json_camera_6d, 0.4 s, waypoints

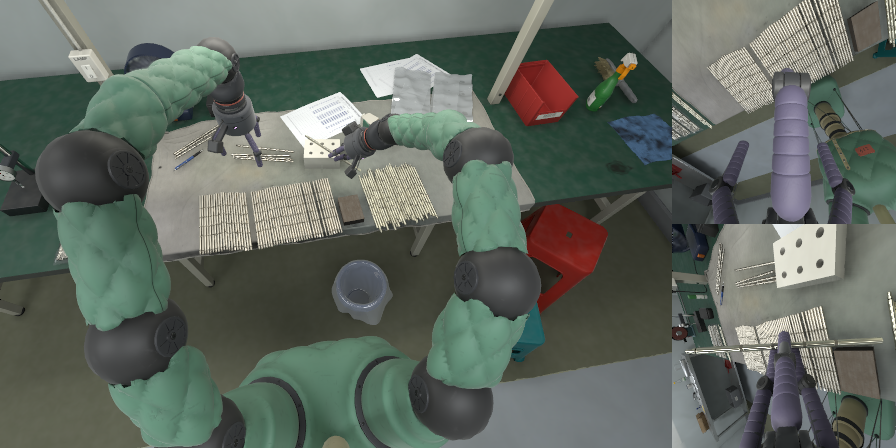R -3 -215 1008, -61 10 79, 77 -16 62, 13. L -221 -181 809, 0 50 87, 99 -14 8, 102. Camera 947, 0 -49 -87
{"right": {"position": [-0.003, -0.215, 1.008], "rotation": [-0.181, -0.983, -0.021, 0.772, -0.155, 0.617], "gripper": 0.013}, "left": {"position": [-0.221, -0.181, 0.809], "rotation": [-0.157, -0.857, 0.491, 0.988, -0.136, 0.079], "gripper": 0.102}}

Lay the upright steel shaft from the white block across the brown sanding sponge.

{"right": {"position": [0.034, -0.124, 1.017], "rotation": [-0.528, -0.825, 0.202, 0.804, -0.409, 0.431], "gripper": 0.000}, "left": {"position": [-0.221, -0.181, 0.810], "rotation": [-0.157, -0.858, 0.490, 0.988, -0.136, 0.079], "gripper": 0.102}}
